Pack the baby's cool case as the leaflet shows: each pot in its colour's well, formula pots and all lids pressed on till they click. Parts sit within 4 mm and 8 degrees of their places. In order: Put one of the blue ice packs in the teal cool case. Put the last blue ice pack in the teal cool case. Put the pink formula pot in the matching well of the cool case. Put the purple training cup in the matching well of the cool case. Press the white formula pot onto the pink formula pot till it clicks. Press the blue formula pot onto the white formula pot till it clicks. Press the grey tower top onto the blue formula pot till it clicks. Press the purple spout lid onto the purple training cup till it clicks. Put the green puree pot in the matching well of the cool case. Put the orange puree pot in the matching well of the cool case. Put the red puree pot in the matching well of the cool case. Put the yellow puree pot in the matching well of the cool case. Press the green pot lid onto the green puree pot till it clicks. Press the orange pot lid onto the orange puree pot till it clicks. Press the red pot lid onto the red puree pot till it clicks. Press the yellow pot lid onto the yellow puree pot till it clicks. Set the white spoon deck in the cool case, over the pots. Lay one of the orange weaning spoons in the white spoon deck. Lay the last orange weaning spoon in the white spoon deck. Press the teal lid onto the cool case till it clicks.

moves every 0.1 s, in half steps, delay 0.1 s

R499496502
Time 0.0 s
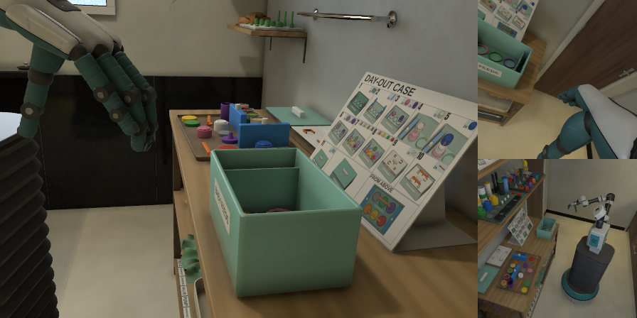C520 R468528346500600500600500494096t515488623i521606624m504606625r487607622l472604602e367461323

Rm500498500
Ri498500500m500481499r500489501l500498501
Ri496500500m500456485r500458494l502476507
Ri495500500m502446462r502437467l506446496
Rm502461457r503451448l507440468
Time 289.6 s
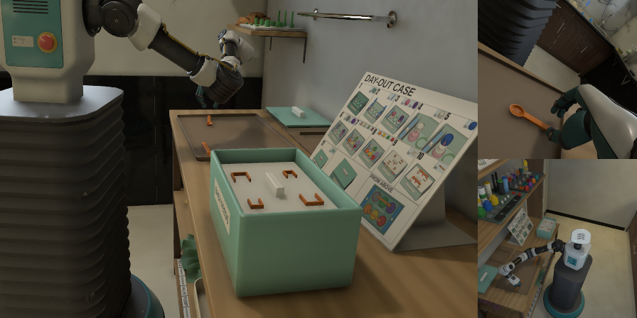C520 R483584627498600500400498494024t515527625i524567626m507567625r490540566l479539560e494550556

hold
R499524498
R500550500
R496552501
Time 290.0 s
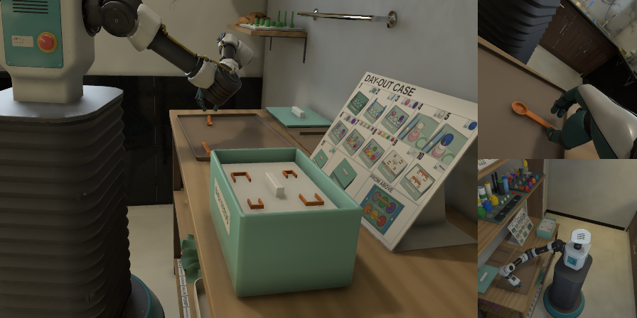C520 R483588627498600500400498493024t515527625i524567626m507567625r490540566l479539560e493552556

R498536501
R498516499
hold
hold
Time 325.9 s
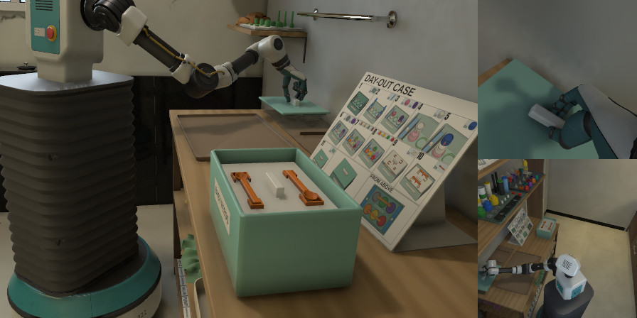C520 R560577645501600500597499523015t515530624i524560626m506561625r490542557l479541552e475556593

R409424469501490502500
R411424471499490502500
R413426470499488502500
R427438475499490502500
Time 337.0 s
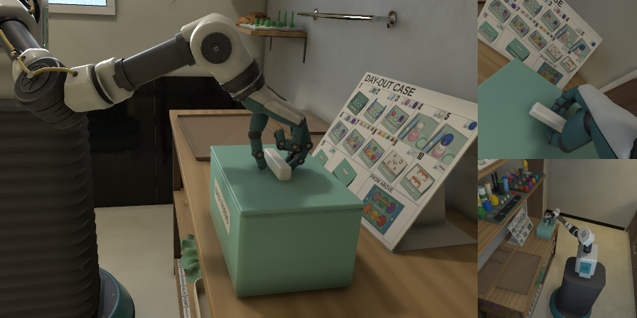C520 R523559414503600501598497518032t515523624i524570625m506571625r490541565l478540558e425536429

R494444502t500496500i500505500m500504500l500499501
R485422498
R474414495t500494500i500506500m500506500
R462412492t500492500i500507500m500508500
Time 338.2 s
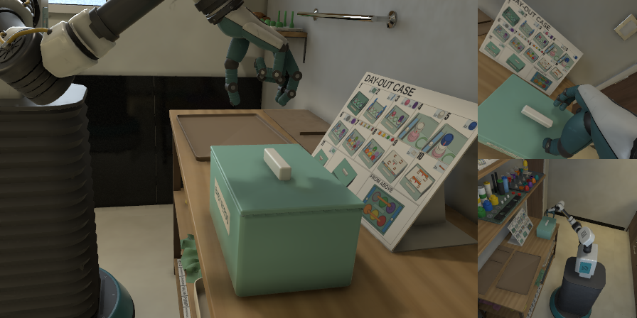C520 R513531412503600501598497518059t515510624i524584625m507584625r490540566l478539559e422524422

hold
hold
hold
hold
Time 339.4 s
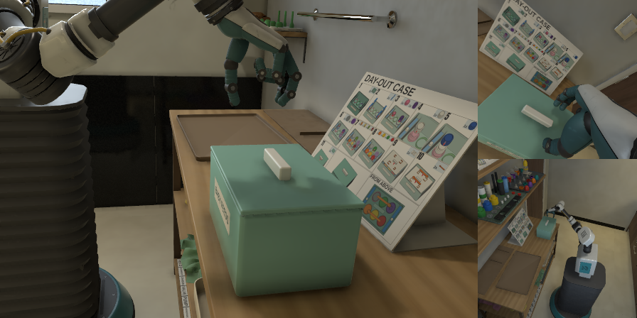C520 R513531411503600501598497518059t515510624i524584625m507584625r490540566l478539559e421524421

done
